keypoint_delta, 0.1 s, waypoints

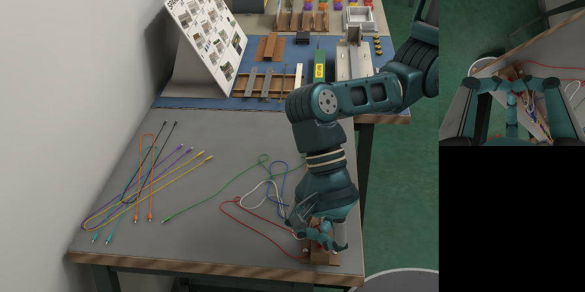R 134 635 680, -5 99 11, -38 -12 92, 0, tips 0 -8 136, 7 4 135, -8 5 135. Base. Camera 677, -3 54 84, 100 6 0

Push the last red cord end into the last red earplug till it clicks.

R501504498502501499499499507t500513489i482489483m519489483 B500500499
